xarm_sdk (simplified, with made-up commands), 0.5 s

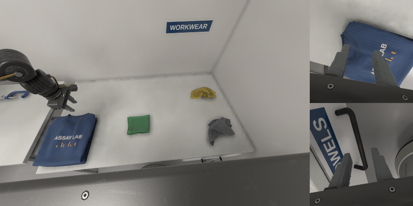R 155 -431 700, 57 1 -82, -82 0 -57, 34. L 495 406 1061, 14 0 -99, -99 -1 -14, 40. Base. Head -5 55. Camera 121 -6 1570, 57 -5 -82, -9 -100 0
right.set_servo_cartesian([155.0, -431.3, 700.2, -145.2, 0.6, -89.6])
right.set_gripper_position(266)
left.set_servo_cartesian([495.5, 405.6, 1061.3, -172.1, 0.0, -89.6])
left.set_gripper_position(311)
base.move(0.0, 0.0, 0.0)
head.move(-4.9, 55.1)

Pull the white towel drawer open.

right.set_servo_cartesian([185.8, -431.6, 659.4, -145.3, 0.5, -89.6])
left.set_servo_cartesian([495.9, 405.6, 1061.1, -172.1, 0.0, -89.7])
head.move(-4.8, 55.0)
